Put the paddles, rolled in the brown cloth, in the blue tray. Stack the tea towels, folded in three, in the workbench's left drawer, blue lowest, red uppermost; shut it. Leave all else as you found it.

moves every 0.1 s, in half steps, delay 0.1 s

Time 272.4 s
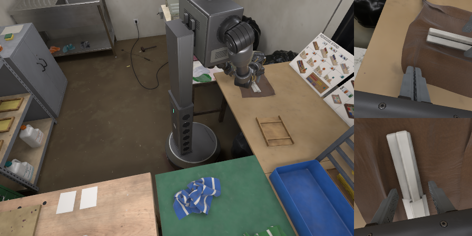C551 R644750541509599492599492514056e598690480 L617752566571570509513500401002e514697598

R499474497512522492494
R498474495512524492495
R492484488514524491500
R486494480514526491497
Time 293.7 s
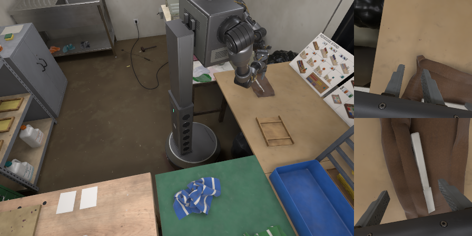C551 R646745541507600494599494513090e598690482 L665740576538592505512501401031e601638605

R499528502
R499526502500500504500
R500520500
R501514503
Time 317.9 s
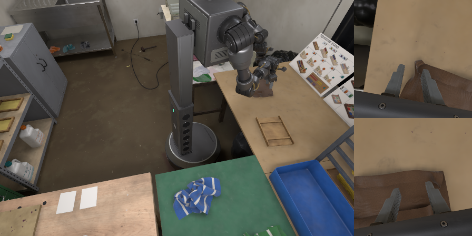C551 R667743520525597503512500401046e598694464 L669743574535593504512500401031e602641598

R520508450 L506508496499500502500
R518506453 L506506496
R512504470 L505502498499500502500
R504502491
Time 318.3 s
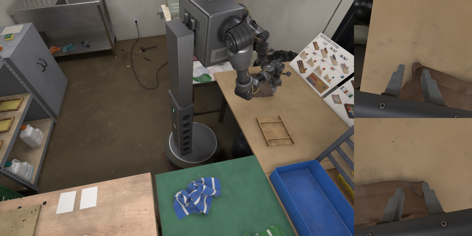C551 R671745511524597503512500401034e596695461 L670744573534594504512500401031e603642595

hold
hold
hold
hold
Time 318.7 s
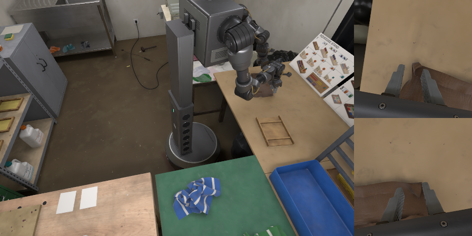C551 R671745511525597503512500401034e596696461 L670744573534594504512500401031e603642595

R490510498500500506500 L502506494500500500506
R481520495497500512500 L504512491500500500512
R474524494499500514500 L505514487
R477522493499500513500 L506514490
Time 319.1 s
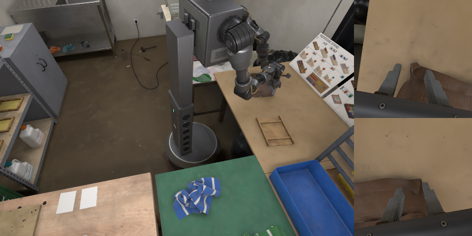C551 R667748510518598503512500401034e595696463 L671746572534594504512500401043e603644591

R484518496499500508500 L502516494
R494514500 L501516496
R500512500 L500518500
R500510500500500500496 L500518500500500500493
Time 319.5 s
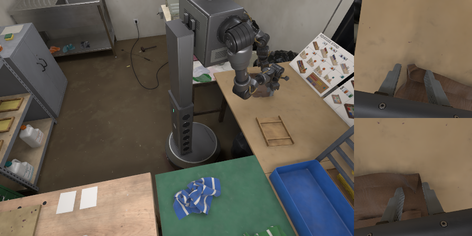C551 R665751509514599502512500401034e594696464 L672749571534594504512500401043e603646588

R499506502 L500510500
R500502504500500500493 L500502500501500498485
R500500506
R499498508500500500494 L500500500500500500492
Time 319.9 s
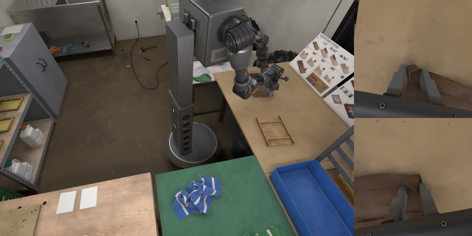C551 R666753510514599502512500401024e594696464 L672751571534594504512500401028e602648586

R499498508
R500500506500500500494 L500500500500500500490
R500500506500500500495 L498500499500500500490
R500500506500500500494 L498500499500500500495
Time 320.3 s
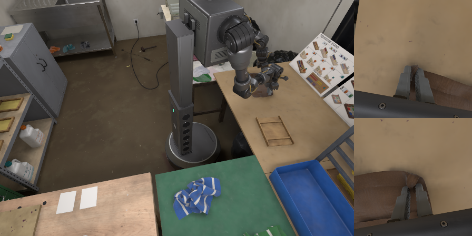C551 R665753511514599502512500401012e594696465 L672751571534594504512500401010e602648586

R499500508500500500493 L500498500500500500495
R499500508500500500493 L500498500500500500495
R498498506
R499500502500500500495
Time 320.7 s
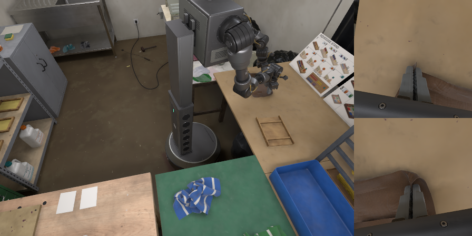C551 R665753513514599502512500401003e595695466 L672751571534594504512500401003e602648587

hold
R500500500
hold
hold
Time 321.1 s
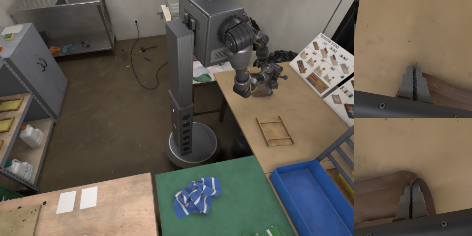C551 R665753513514599502512500401002e595695466 L672751571534594504512500401003e602648587

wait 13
R501482498500500496500 L497486501
R503466497501500492500 L493468502501500498500
R504462495501500487500 L490462505500500494500e504466551
R503464497501500486500 L484466502500500494500
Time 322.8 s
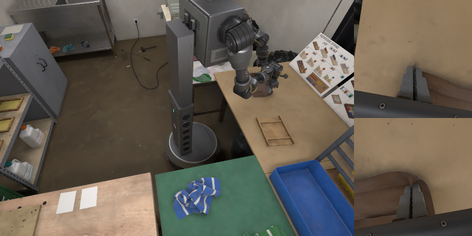C551 R666749513517599502512500401002e595696464 L671748571535594504512500401003e602645591

R504466495502500484500 L483468504500500494500
R502470494501500486500 L486470503500500494500
R502482494501500492500 L490482503
L497494501501500498500
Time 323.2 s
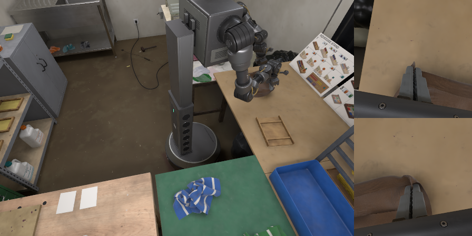C551 R666741512529596504513500401002e595696456 L667740571540592504512500401003e602639602

hold
hold
hold
L499500502
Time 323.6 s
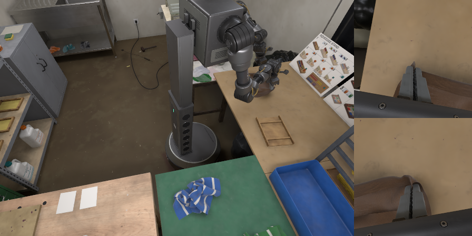C551 R666741512529596504513500401002e594696456 L667740571540591505512500401003e602639602

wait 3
R494484500500500494500 L487486501501500498500
R487468499501502487500 L474472501501500496500
R484462498501502486500 L470466501502500494500
R481464499501500487500 L466468500500500494500
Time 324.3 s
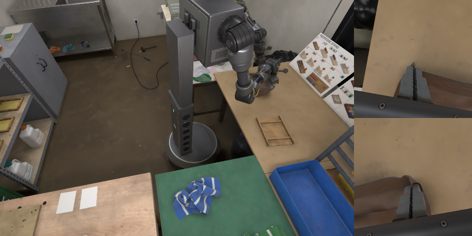C551 R665738512533594504512500401002e595696452 L665737572542591505512500401003e601638606

R473472498502500490500 L461474500500500494500e491480533
R466478500501500492500 L455480500502500494500
R461482500500500494500 L449482497501500496500
R460484497500500496500 L449482497501500496500
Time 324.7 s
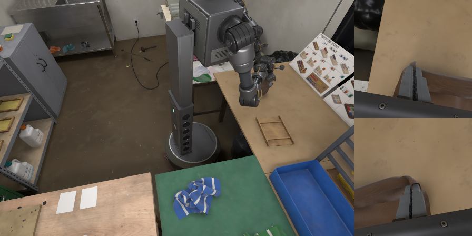C551 R659731512541591506513500401002e599695443 L656731571546589505512500401003e599634613

R454492497 L449490497
R449500497 L448500497e492500514
R448504497500502500500 L448504497501500503500
R451506498 L451506498500500504500
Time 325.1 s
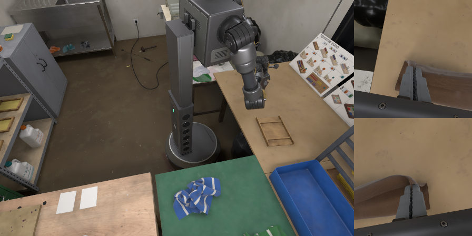C551 R650729512543590506513500401002e603692436 L645729570548588506512500401003e596634618

R458512497499500504500 L458512497500500506500
R463516496499500508500 L465518497500500506500
R467520498499500508500 L468520498500500506500
R468520498499500508500 L468520498
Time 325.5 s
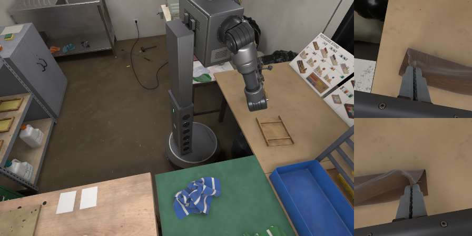C551 R640732511540591505512500401002e602692433 L635732569544590505512500401003e594637620

R468520498499500508500 L470520499500500504500
R470520499499500508500 L470520499500500506500e482530508
R475520499499500508500 L475520499500500506500
R479520498498500510500 L478522500500500506500
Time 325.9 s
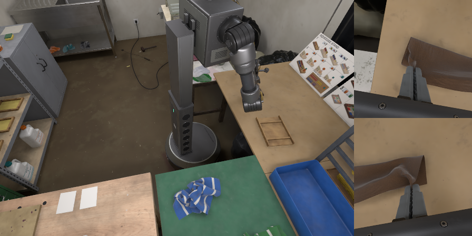C551 R633737511535594505513501401002e596695434 L629737569540591505512500401003e590642621

R481520499498500510500 L483522500500500506500
R481522499497502507500 L484522498500500506500
R484522498497502507500 L484520498500500506500
R484520498498500510500 L484520498500500506500
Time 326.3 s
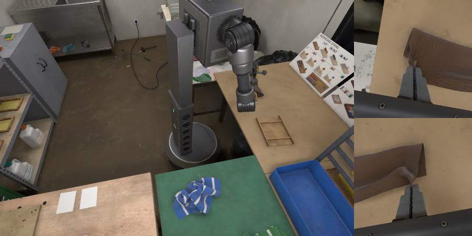C551 R629741511529596504512500401002e591697436 L625741569537593505512500401002e590644621

R486518499501500509500 L486518499500500506500
R487518499499500508500 L489518500
R492516499497500507500 L491516501499500504500
R492516499497500507500 L492516499499500504500
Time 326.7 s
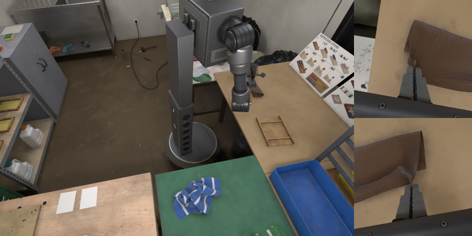C551 R626745510522597503512501401002e584699438 L623745568533594504512500401002e589647620

R494516500500500506500 L494516500500500504500
R494516500500500506500 L494516500500500504500
R496510499 L494510500
R498502499499500502500
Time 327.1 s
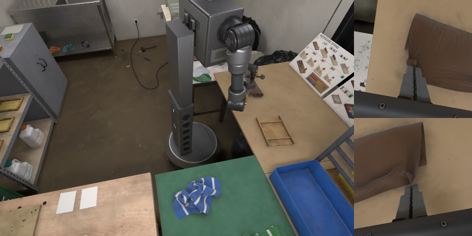C551 R625749510517599502513500401002e579700442 L621749568530595504513500401002e588649619

L500500500
hold
hold
hold
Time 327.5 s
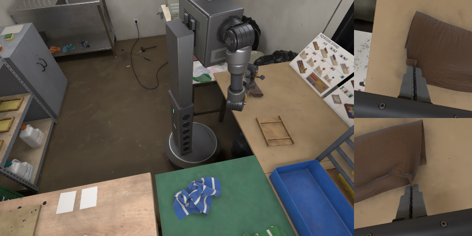C551 R625749510516599502513500401002e579700442 L621749568530595504513500401002e588649619

hold
L502498501
hold
hold
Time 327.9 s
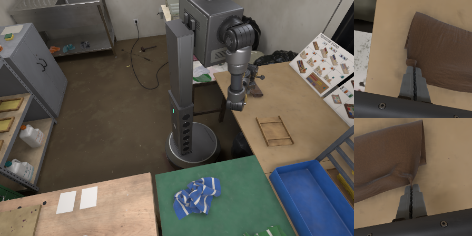C551 R625749510516599502513500401002e579700442 L621749568530595504513500401002e588649619

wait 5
R494502498 L494502500
R491502496 L489502500e500498500
R488502497 L487502501
R486502497 L487500501
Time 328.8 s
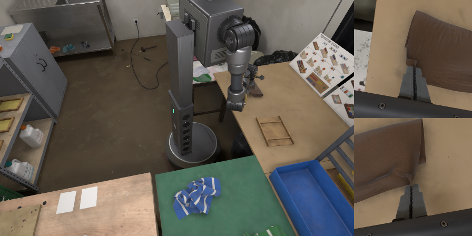C551 R624749510516599502513500401002e579700441 L620749568530595504513500401002e588649619

R487502495 L485502500
R489502496 L487502501
R491504496 L489504502
R491504496 L491504501
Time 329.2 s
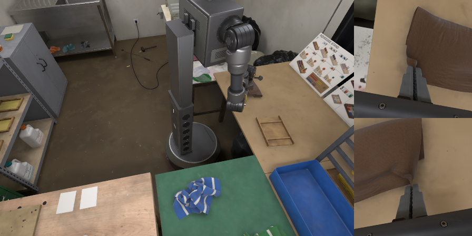C551 R621750510516599502513500401002e578700439 L617749568530595504513500401003e586650620

R491504496 L491504501
R492504499 L491502501
R492504499 L491502501
R493502497 L493504502
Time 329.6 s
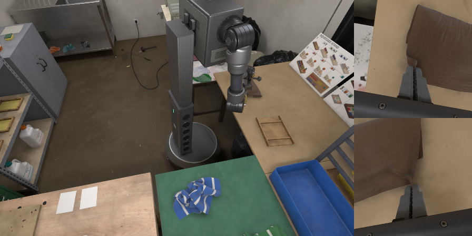C551 R619751509516599502513500401002e577700438 L615750568530595504513500401003e586651621

R494502498
L497500501
hold
hold
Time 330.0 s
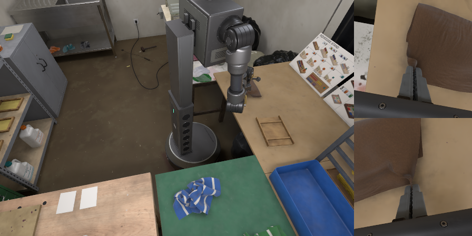C551 R618751509516599502513500401002e577700438 L614751568530595504513500401003e585651621

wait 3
E499499
E489498
E466494
E436489
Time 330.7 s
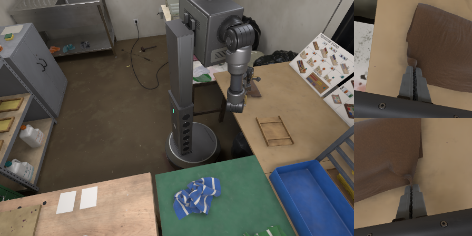C551 R618751509516599502513500401002e577700438 L614751568530595504513500401003e585651621

E404483
E376478
E356474
E346472
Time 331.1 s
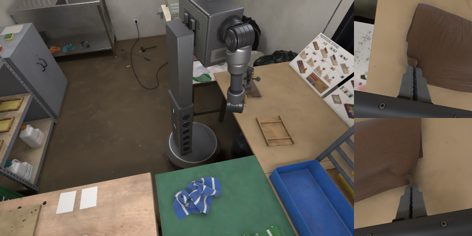C551 R618751509516599502513500401002e577700438 L614751568530595504513500401003e585651621

E346472
E355474
E374478
E401483
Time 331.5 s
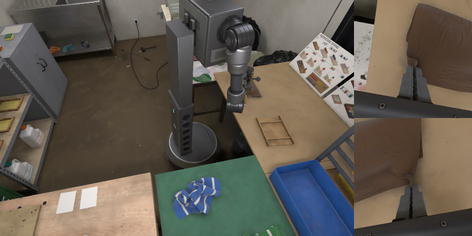C551 R618751509516599502513500401002e577700438 L614751568530595504513500401003e585651621

E434488
hold
hold
hold
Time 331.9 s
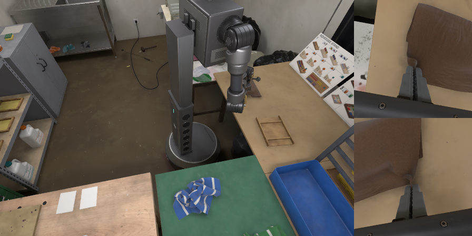C551 R618751509516599502513500401002e577700438 L614751568530595504513500401003e585651621

hold
hold
hold
hold
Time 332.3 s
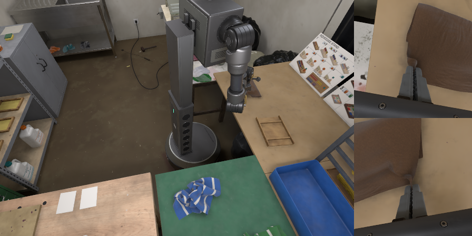C551 R618751509516599502513500401002e577700438 L614751568530595504513500401003e585651621

E505492
E519467
E538436
E554410
